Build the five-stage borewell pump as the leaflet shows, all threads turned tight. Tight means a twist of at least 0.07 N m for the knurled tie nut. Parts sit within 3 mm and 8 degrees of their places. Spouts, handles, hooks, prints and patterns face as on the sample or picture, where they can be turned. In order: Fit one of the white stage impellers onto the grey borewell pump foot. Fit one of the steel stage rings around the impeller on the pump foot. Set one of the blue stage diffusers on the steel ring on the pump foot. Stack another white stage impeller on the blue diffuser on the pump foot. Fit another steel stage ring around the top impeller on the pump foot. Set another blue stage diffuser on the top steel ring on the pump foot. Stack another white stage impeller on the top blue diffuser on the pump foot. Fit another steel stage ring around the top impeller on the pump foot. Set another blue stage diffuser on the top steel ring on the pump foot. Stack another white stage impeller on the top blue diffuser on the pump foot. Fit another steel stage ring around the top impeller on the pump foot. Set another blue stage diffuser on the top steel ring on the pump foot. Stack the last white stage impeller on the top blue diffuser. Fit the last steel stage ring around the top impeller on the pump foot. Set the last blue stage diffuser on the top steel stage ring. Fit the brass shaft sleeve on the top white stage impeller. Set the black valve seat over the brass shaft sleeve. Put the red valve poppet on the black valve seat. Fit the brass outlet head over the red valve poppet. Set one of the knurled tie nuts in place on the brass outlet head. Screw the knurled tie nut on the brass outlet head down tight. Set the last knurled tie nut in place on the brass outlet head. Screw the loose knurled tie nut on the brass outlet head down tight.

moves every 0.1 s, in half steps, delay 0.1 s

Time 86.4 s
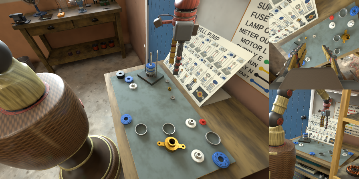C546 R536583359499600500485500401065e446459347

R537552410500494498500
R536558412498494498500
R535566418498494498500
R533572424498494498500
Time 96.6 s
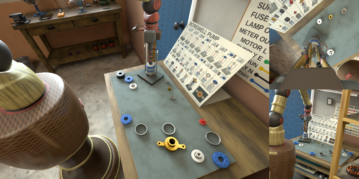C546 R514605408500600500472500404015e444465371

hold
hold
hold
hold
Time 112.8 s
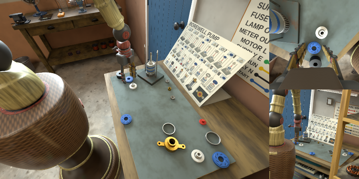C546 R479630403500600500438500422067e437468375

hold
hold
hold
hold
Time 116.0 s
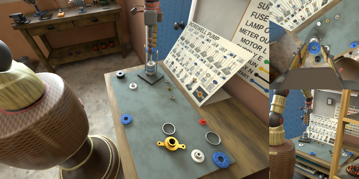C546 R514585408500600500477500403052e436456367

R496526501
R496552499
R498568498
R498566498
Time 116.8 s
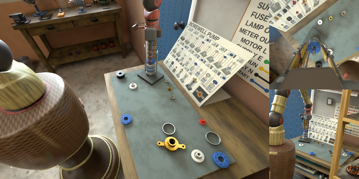C546 R514602408500600500476500403052e443464371

hold
hold
R500498498500500500513
hold
hold
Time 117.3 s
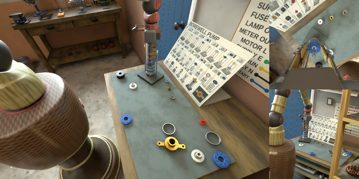C546 R514605408500600500476500403052e444465371

R498498498
hold
hold
hold
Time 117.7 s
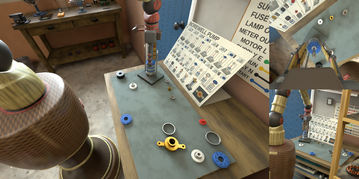C546 R514605408500600500476500403065e444465371

hold
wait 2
R500482498
R498464498
R498436498
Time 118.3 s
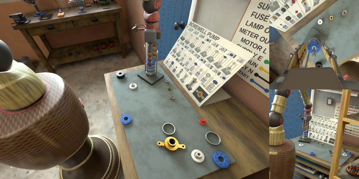C546 R514603408500600500476500403065e443465371

R496418499
R498400498
R497400496
R493410495500502500500
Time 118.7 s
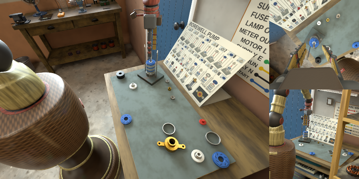C546 R514586408500600500476500403065e437458368

R486432488
R471466478
R457500466
R443536458500502502500
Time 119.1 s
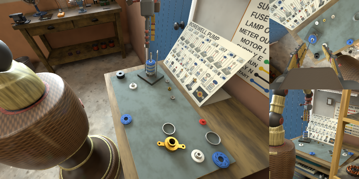C546 R510575405500600500475500403065e429451364

R437560455500504500500
R437578455
R441586456498502500500
R448592461
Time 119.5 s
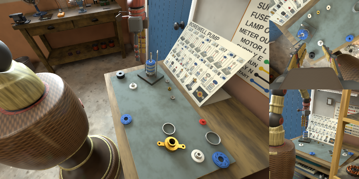C546 R497589396501600500473500404065e425450360

R454594464500504500500
R461594469
R468588474
R480576485500502500500
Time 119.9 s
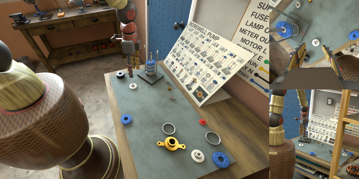C546 R488609389500600500471500404065e429455361

R489560492
R495542497
R496526499
R498510498
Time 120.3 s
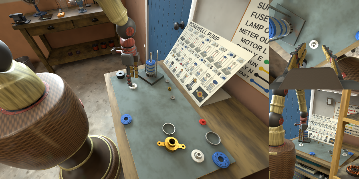C546 R486621388500600500471500404065e436461364

hold
hold
hold
R500512500500498500466
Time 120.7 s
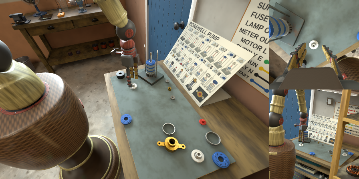C546 R486622388500600500471500404065e436462364

R502524500
R502530500
R502522500
R497512496
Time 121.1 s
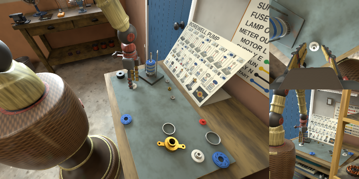C546 R487627388500600500471500404057e439465366

R495502497
hold
hold
hold
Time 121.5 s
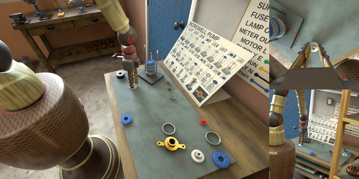C546 R486629388500600500471500404031e440467366

hold
hold
R500496498500500500481
hold
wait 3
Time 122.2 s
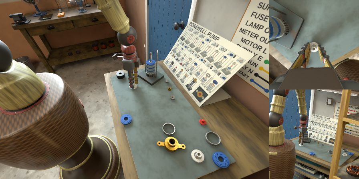C546 R486628388500600500472500404031e440467366

hold
hold
hold
hold
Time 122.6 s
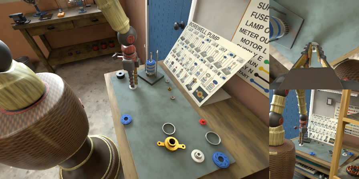C546 R486628388500600500472500404016e440467366

hold
R498496500
R498484500
R500464500
R504436501
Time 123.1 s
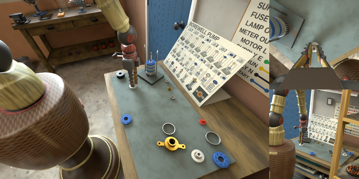C546 R486627388500600500472500404016e440466366

R511416506500498500500
R525400519
R534396527
R545396534500498502500
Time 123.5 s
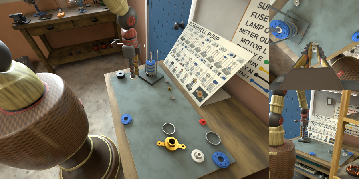C546 R490609391501600500472500404016e432458363

R552400537
R559406542
R561414544500498500500
R557428542
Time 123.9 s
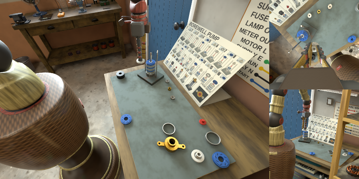C546 R502589399500600500473500404016e429453362

R552444539
R543468532
R534490523
R518510512
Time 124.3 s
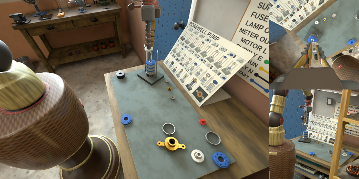C546 R512580407499600499474499403016e432454365

R507516503
hold
hold
R498496498
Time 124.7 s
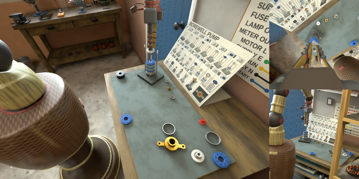C546 R514583408500600500474500403016e435456367

hold
hold
hold
R500506498
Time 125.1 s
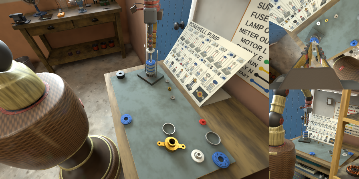C546 R514583408500600500474500403016e435456367

R502514498
R502524498
R500526498
R497526496
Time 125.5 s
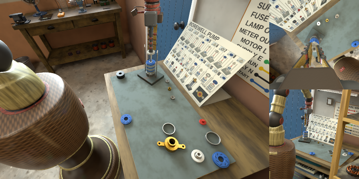C546 R514587408500600500474500403016e437457368

R498520498
R498510498
hold
R498496498
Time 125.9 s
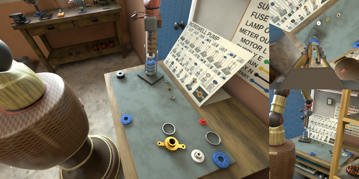C546 R514591408500600500474500403016e438459368

hold
R498498498
R498506498
R498518498
R498530498
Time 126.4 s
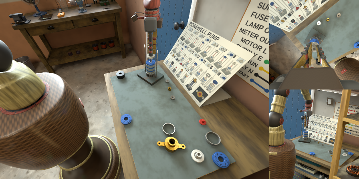C546 R514592408500600500474500403016e438459369

R498536498
R498530498
R498520498
hold
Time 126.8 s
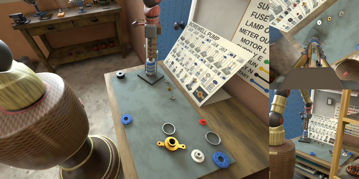C546 R514599408500600500474500403016e441463370

hold
R498498498500500500513
hold
hold
hold
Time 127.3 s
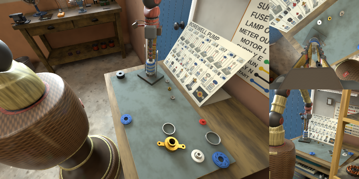C546 R514600408500600500474500403016e442463370

hold
hold
R500496498
hold
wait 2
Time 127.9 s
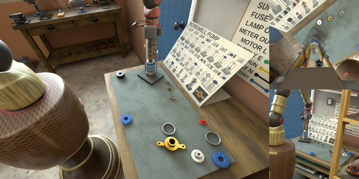C546 R514600408500600500474500403029e442463370

R498484498500500500538
R498468498
R498442498
R497424496
R499412490500504500500
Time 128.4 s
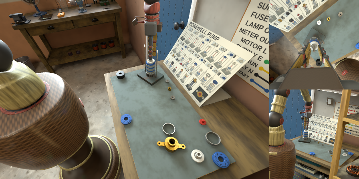C546 R514596408500600500474500403029e439460369

R501414478500506500500
R505434453500508500500
R510458428500510500500
R513484407500512500500
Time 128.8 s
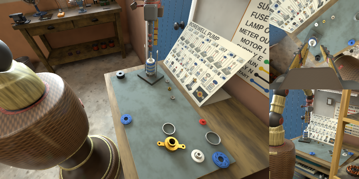C546 R515578403500600500471500404054e433453364

R513504395500514500500
R511522393500514500500
R511530395498516500500
R512538399498516500500
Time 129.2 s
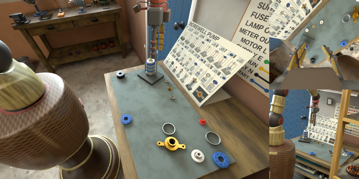C546 R518578383500600501461501408067e432451355

R512540401498516500500
R510544402498516500500
R508548404498516500500
R508552406500514498500
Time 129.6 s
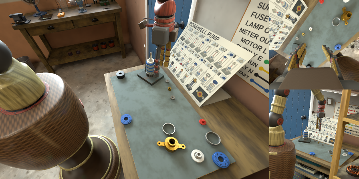C546 R520587362500600500451500413067e437454347

R511552407498514498500
R509554408498516498500
R509558410498516498500
R509560412498514500500
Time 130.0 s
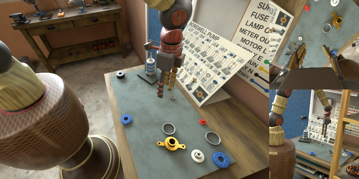C546 R523599342500600501441500419067e444459339

R510560416498512498500
R507560424498512498500
R505558437498510498500
R504552455500508498500
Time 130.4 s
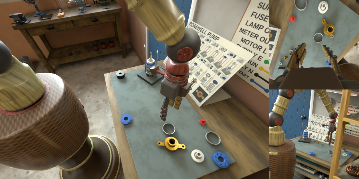C546 R525612324499600500434500425067e452467331

R502546473500506498500
R501532490
R498522498
hold
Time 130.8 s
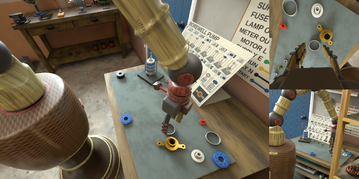C546 R526622317500600501430500428067e457473327

R496500501
hold
Re516502502
hold
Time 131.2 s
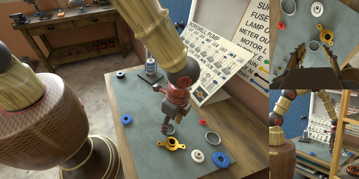C546 R526624317500600500430500428067e457474327

hold
R498510500
R496522499
R496528499
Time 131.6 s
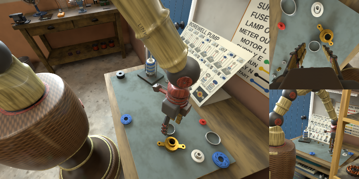C546 R526625317500600500430500428067e458474327

R498520498
R498510500
hold
hold
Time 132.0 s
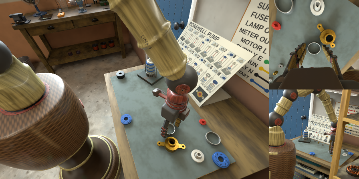C546 R526630317500600500430500428067e461478326

hold
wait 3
R496496503
hold
hold
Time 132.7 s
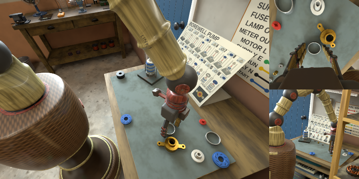C546 R526630317500600500430500428067e461478326

hold
R498496500500500500481
hold
hold
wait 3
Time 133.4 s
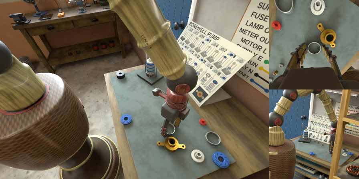C546 R526630317500600500430500428060e461478326

hold
hold
R496490501
R496478501
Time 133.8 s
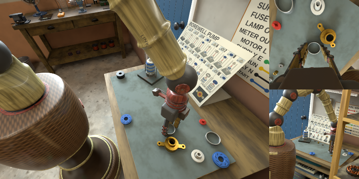C546 R526630317500600500430500428052e461478326

R497456507500498500500
R495434519500494500500
R493418537500490500500
R488414556500488500500
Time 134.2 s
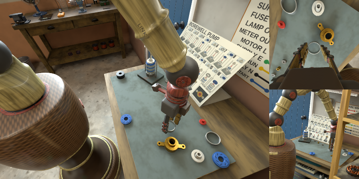C546 R526622319500600500432500427052e457472328

R488416570500488500500
R488420581500486502500
R488424585500486502500
R486430587500486502500
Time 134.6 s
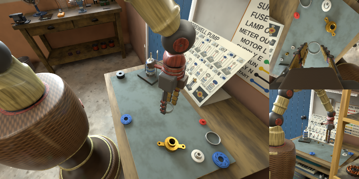C546 R524605333501600500439500421052e448462335

R487434589502484502500
R487436591502484500500
R485438593502484500500
R484440595502484500500
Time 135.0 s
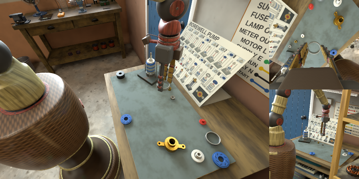C546 R522592351500600500448500415052e440455343

R484444597500484502500
R486448599500484502500
R486454601502486502500
R485458603502486500500
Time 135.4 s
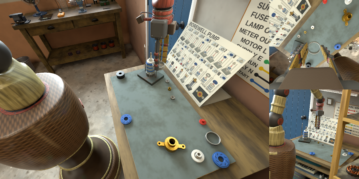C546 R519581371500600499458499409052e434451351

R483466604502486500500
R483474606502486500500
R486490599502486500500
R488510587502488500500
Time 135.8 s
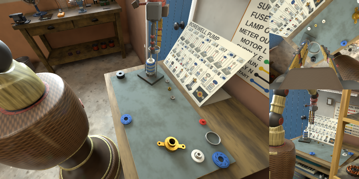C546 R516574393500600499468500405052e431451359

R491530564502492500500
R493542537502494500500
R496540517502494500500
R498530502
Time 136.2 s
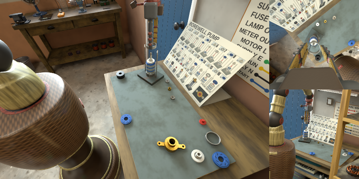C546 R514580408500600499474499403052e434454366

R499516496
hold
hold
hold
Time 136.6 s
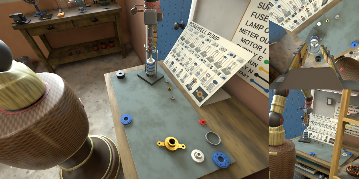C546 R514584408500600500476500403052e436456367

hold
hold
hold
R499498496
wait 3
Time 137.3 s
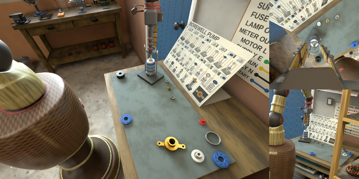C546 R515585408500600500476500403052e436456367

R496508499
R496522499
R496544499
R500558498
